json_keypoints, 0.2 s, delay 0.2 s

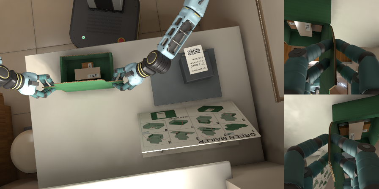R 559 -69 959, -1 53 -85, -100 1 2, 0, tips 18 -9 130, 19 5 130, -19 9 131, -19 -4 131. L 508 194 943, 28 -67 -69, 91 40 -2, 0, tips 19 9 130, 19 -5 130, -19 -9 130, -19 5 130. Base. Camera 685 307 2134, -12 -1 -99, -10 99 0
{"right": {"points": [560.5, -132.1, 1060.7, 569.2, -69.0, 958.5, 549.2, -68.8, 958.9], "thumb": [18.4, -8.9, 129.9], "index": [18.6, 4.8, 129.6], "middle": [-18.6, 9.2, 130.9], "ring": [-18.6, -4.4, 130.5]}, "left": {"points": [474.3, 274.6, 1025.5, 517.5, 198.2, 943.0, 499.2, 190.1, 943.4], "thumb": [18.6, 8.6, 130.5], "index": [18.6, -4.8, 130.1], "middle": [-18.6, -8.6, 130.5], "ring": [-18.6, 4.9, 130.1]}, "base": [0.0, 0.0, 0.000]}

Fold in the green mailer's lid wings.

{"right": {"points": [558.6, -132.6, 1061.1, 567.4, -69.6, 958.9, 547.4, -69.3, 959.2], "thumb": [18.4, 7.1, 121.9], "index": [18.6, -18.7, 114.0], "middle": [-18.6, -19.2, 114.2], "ring": [-18.6, 21.1, 113.0]}, "left": {"points": [472.1, 274.9, 1025.8, 515.5, 198.5, 943.4, 497.0, 190.3, 943.7], "thumb": [18.7, -9.2, 121.2], "index": [18.6, 19.4, 114.1], "middle": [-18.6, 18.4, 114.0], "ring": [-18.6, -19.2, 114.1]}, "base": [0.1, -0.1, 0.000]}
